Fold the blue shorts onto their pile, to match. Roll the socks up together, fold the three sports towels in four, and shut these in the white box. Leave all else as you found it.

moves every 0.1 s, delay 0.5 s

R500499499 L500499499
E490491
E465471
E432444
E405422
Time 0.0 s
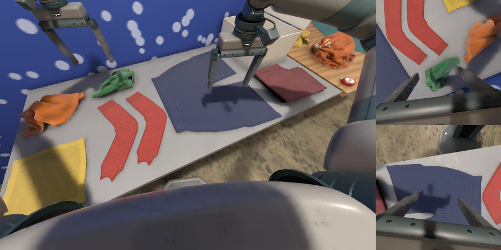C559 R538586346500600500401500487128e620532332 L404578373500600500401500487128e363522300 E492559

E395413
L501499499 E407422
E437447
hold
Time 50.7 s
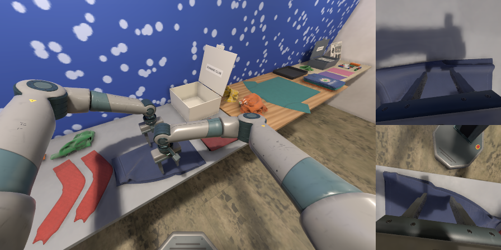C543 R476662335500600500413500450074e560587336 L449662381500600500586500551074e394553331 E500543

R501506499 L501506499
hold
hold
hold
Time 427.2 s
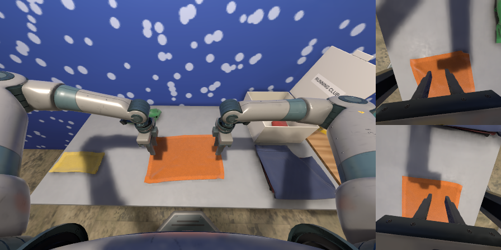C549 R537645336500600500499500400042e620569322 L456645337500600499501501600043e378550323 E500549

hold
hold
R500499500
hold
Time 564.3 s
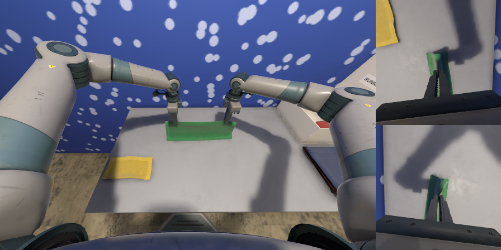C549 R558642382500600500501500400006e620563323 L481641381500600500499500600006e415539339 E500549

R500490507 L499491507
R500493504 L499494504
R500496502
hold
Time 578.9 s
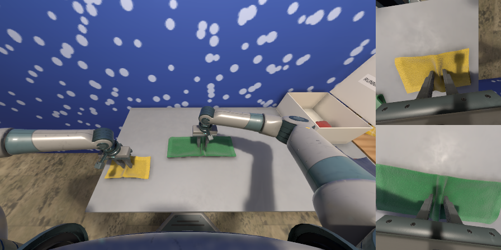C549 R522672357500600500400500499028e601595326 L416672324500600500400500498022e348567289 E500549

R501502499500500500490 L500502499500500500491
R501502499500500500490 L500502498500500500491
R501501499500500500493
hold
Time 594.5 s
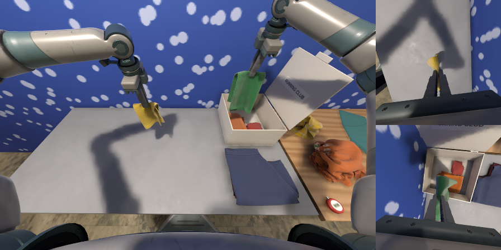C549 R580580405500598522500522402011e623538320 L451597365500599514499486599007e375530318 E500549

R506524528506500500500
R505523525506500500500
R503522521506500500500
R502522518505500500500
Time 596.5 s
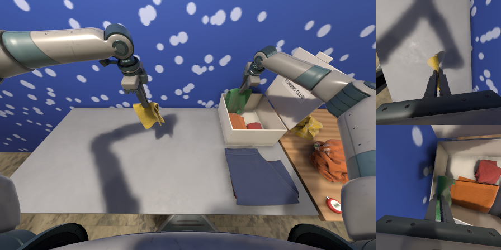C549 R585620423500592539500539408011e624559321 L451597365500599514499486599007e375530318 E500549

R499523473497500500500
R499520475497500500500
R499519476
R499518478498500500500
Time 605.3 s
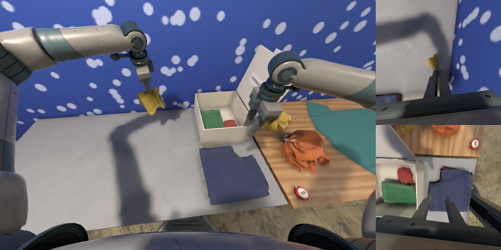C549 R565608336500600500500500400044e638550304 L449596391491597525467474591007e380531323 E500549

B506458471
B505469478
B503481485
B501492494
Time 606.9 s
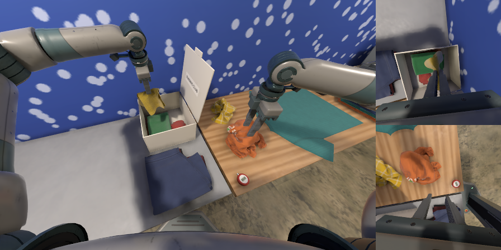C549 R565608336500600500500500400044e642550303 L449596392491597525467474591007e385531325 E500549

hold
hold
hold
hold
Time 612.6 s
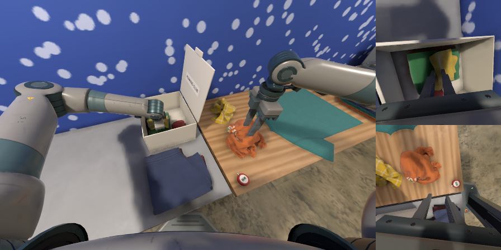C549 R565607336500600500500500400044e642550303 L454650384484588545471452583029e388562330 E500549

L503489487496500498500
L503487488496500498500
L503485490495500498503
L502482496494500498500
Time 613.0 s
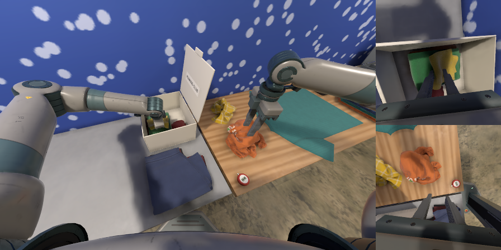C549 R565607336500600500500500400044e642550303 L454649383485590542470456585029e388561330 E500549

L501480501493500498500
L499476507493500498500
L498473511492500497503
L498470514492500497500
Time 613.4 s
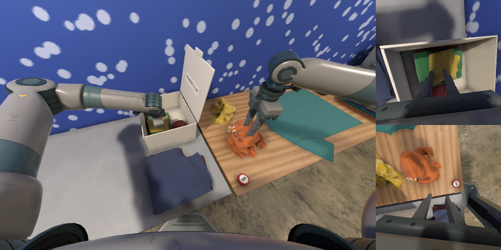C549 R565607336500600500500500400044e643550303 L456645379487592537469461587031e387558329 E500549

L498469516491500497500e506482503
L498469517492500497500
L498471516493500497504
L498476514494500497500
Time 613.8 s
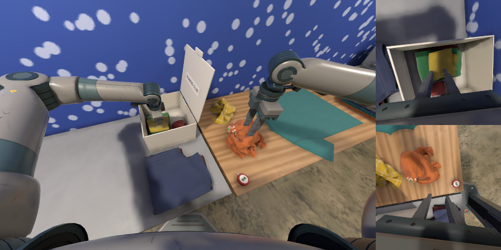C549 R565607336500600500500500400044e642550303 L456637381490595528468470590035e386553329 E500549

L498481511495500498500
L499487506497500499500
hold
hold
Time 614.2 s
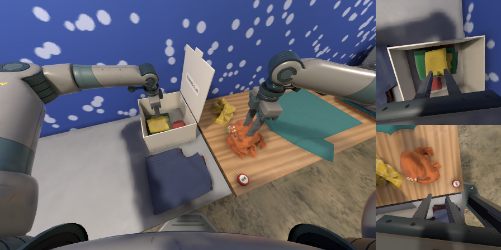C549 R565608336500600500500500400044e642550303 L455626387494598518467481593039e388547330 E500549

hold
L498501499500496500500
L496504500500492500497
L494506500500489500500
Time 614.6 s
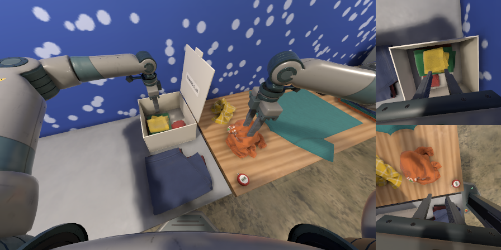C549 R565608336500600500500500400044e643550303 L455621390495599513467486593039e390545331 E500549

L493506500500487500500
L493506500500486500500
L493507500500484500500
L493508500500483500500e504502502
L492509500500482499497
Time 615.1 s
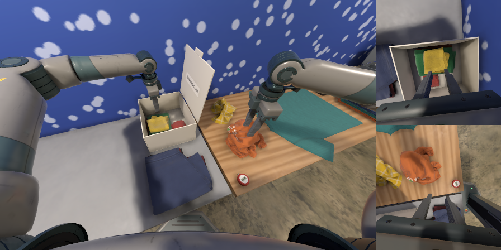C549 R565608336500600500500500400044e643550303 L454623391494599513460486591036e390546331 E500549

L491509500501481499500
L490509500500481500500
L490510499500480500500
L491510500500479500500
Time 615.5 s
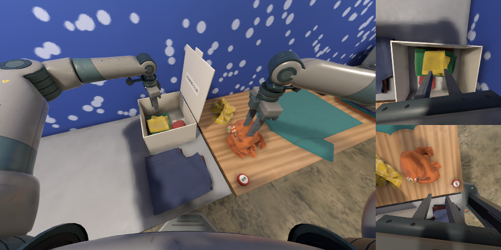C549 R565608336500600500500500400044e643550303 L452625391492599511446486583036e390547331 E500549

L491511500500479500500
L491510500500478500497
L490511500500478500500
L490511499501478500500
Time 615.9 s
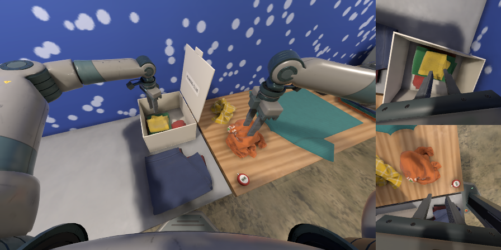C549 R565607336500600500500500400044e643550303 L448629391490599509426487565033e390549331 E500549

L490511500501478499500e501505501
L490510500500479499500e501505500
L491510500500479499500
L491510500500479500496
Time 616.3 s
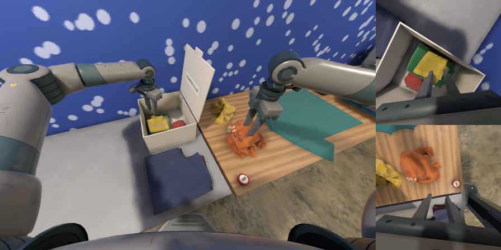C549 R565607336500600500500500400044e642550303 L446632392488599506412487546030e390552331 E500549

L492510499500480500500
L492509500500480500500
L492509500500481500500
L492508499500482500500
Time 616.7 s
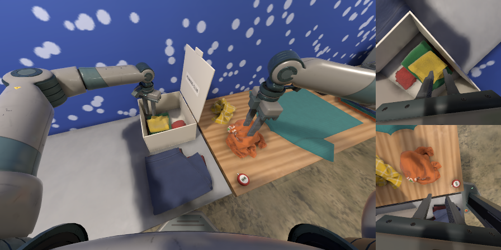C549 R565608336500600500500500400044e643550303 L442637392488599503403487520030e390554331 E500549

L493508499500484500500
L493507499501485500497
L494507500501486500500
L494506500501487500496
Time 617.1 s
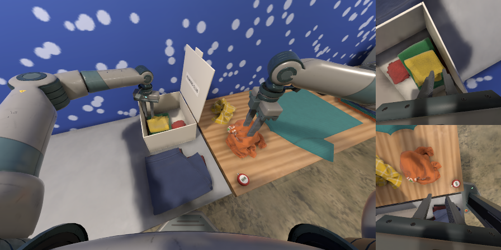C549 R565608336500600500500500400044e643550303 L439641393487599500401487492026e391557331 E500549

L496505499500489500500
L497504499500491500500e504502502
L498502499500494500500e504501502
hold
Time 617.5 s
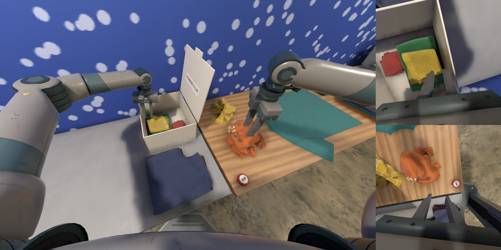C549 R565608336500600500500500400044e643550303 L437644393488599498404487475023e390559331 E500549

hold
hold
L499504498
L498510498
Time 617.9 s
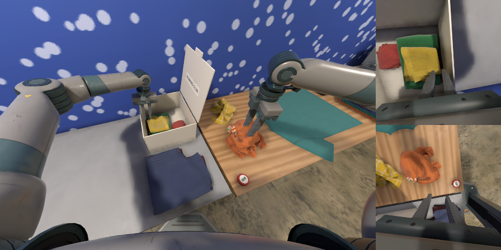C549 R565608336500600500500500400044e643550303 L436646393488599496408487462022e390560331 E500549

L497516498
L497518499
L498519499
L498518498
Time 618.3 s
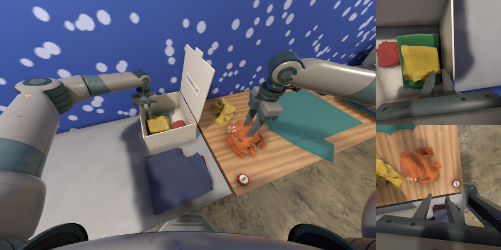C549 R565608336500600500500500400044e643550303 L435647393488599496409487460022e390560331 E500549

L498515498
L498510498
hold
L499502499
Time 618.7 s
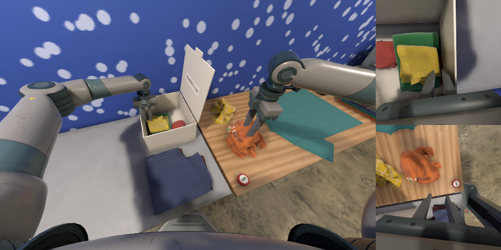C549 R565608336500600500500500400044e643550303 L434653393488599496409487460022e391564331 E500549

hold
L500500499500500500493
hold
hold
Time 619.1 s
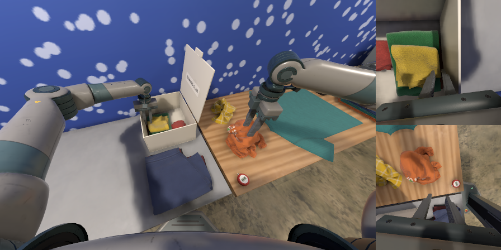C549 R565608336500600500500500400044e643550303 L434658392488599496409487461022e391566330 E500549

hold
L499499499500500500493
hold
hold
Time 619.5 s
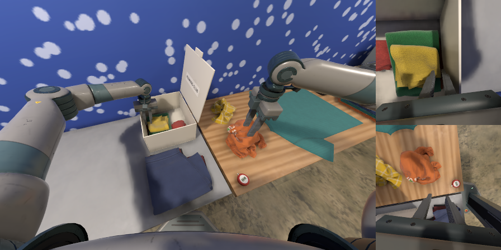C549 R565608336500600500500500400044e643550303 L434658392488599496409488460015e391567331 E500549

hold
L500499499500500500495
hold
hold
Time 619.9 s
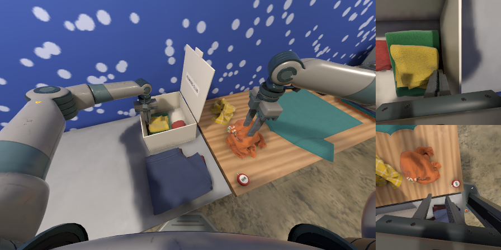C549 R565608336500600500500500400044e643550303 L434658392488599496409487460006e391567331 E500549

hold
hold
hold
L500497499
L500494500
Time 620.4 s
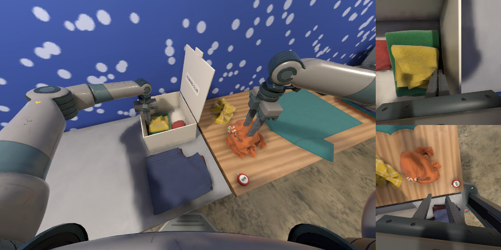C549 R565608336500600500500500400044e643550303 L434658392488599496409487460003e391567331 E500549

L501491501
L501489501e503493502
L501490501
hold
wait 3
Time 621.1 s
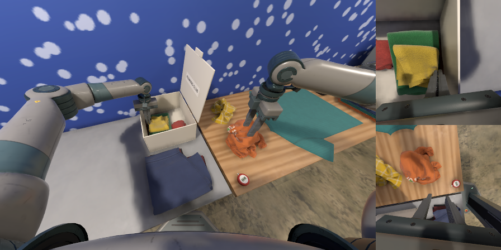C549 R565607336500600500500500400044e643550303 L434655393488599496409487461003e391565331 E500549

L501498501500502499500
L502498504500504499500
L503498506500506500500
L504498506500507500500
L504498506499507500500
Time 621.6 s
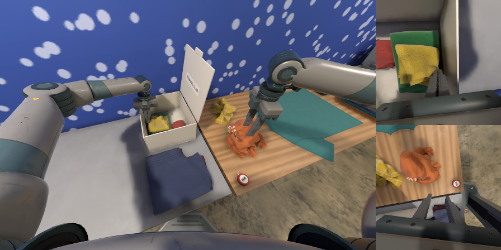C549 R565607336500600500500500400044e643550303 L434654393488599496409487461003e392564331 E500549

L504498506499506500500
L504499506499506500500
L505500506500506500500
L505501506500506499500
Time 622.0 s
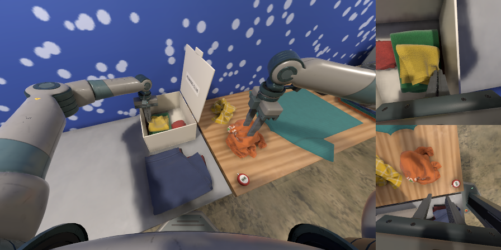C549 R565607336500600500500500400044e643550303 L436653396488599496406488467003e393564332 E500549

L505501506500505499500
L505501506500505500500
L505501505500505500500
L503501503500504500500
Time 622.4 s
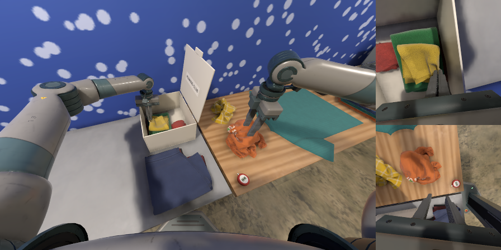C549 R565607336500600500500500400044e643550303 L437653398488599496404487474003e397564334 E500549

hold
hold
hold
hold
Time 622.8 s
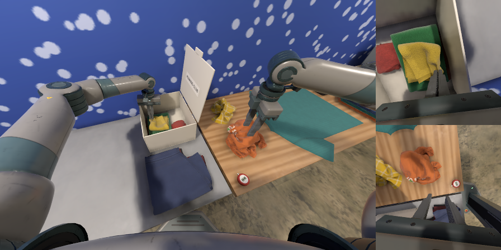C549 R565607336500600500500500400044e642550303 L439654401488599496403488481003e400565335 E500549

L500499499500500500510
L500499499500500500506
hold
L499499499500500500497
L499499499500500500508
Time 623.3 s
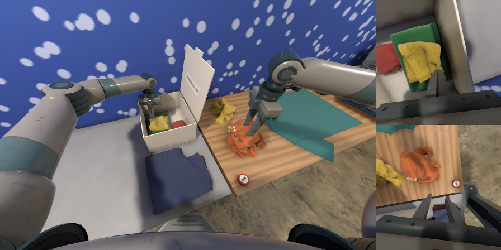C549 R565607336500600500500500400044e643550303 L439654401488599496402488482003e400565335 E500549

hold
hold
L501496499
L502490499
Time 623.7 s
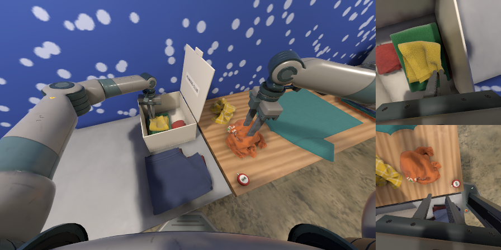C549 R565607336500600500500500400044e642550303 L439654401488599496402488482004e401565335 E500549

L503484500
L503482500
L506485501500500499500
L511490502501499497500
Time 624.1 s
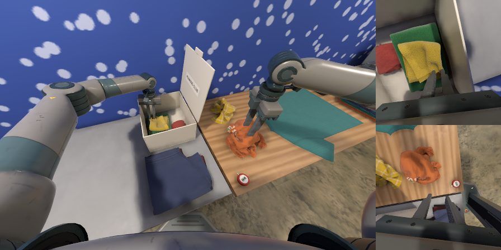C549 R565607336500600500500500400044e643550303 L439654401488599496402488482016e401565335 E500549

L518495504502497495500e508499503
L523497505503496494500
L525498505503496493500
L523497504503496493500
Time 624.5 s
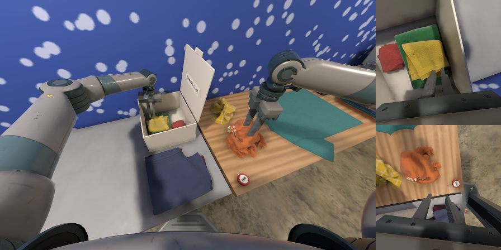C549 R565607336500600500500500400044e642550303 L441649401489599496402488482016e401563335 E500549

L516498502502497495500
hold
L502499500
hold
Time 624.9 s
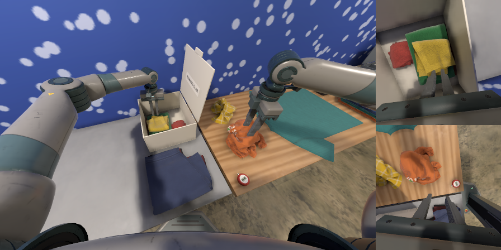C549 R565607336500600500500500400044e642550303 L449647403495600498403495478016e403562336 E500549

hold
L500500499500500500493
L499504499
L498510500500500500492
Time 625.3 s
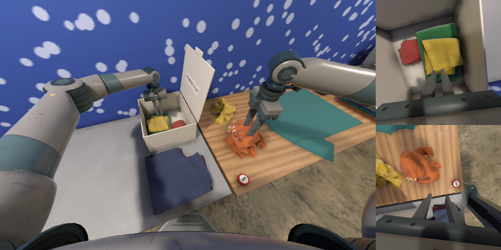C549 R565607336500600500500500400044e642550303 L453647404500600500403500475016e403563336 E500549

L498514500
L498516500
L499516500
L499515499
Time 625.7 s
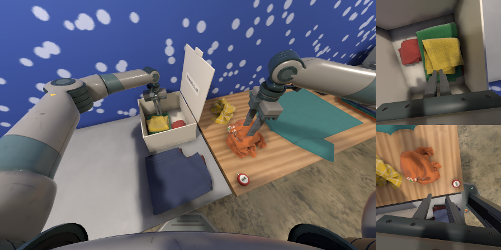C549 R565607336500600500500500400044e642550303 L453648404500600500403500475000e404563336 E500549

L500512499
L500509499
L502506500
L504503501
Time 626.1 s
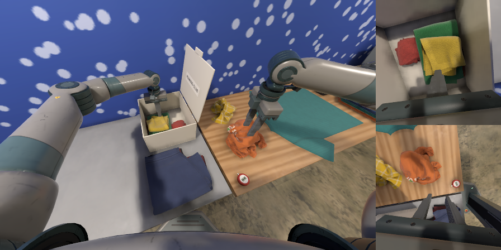C549 R565607336500600500500500400044e642550303 L452654405500600500403500475000e405567336 E500549

L506500502
L506499502
L506499502
L506500502
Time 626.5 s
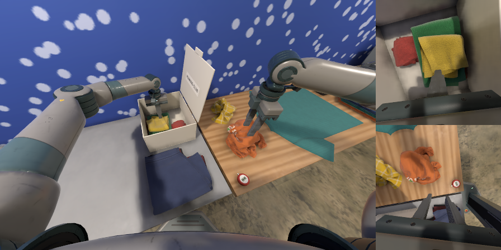C549 R565607336500600500500500400044e642550303 L453658405500600500403500475000e406569336 E500549

hold
hold
hold
hold
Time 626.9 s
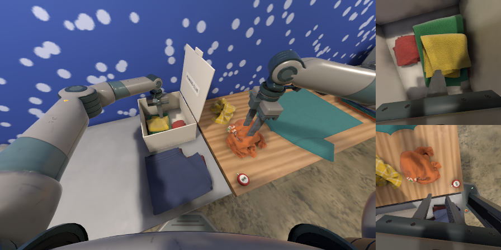C549 R565607336500600500500500400044e642550303 L455658406500600500403500475000e408570337 E500549

hold
L501501500
L503502501
L505503502e513502503
L506501503e514501503
L506500503e513500503
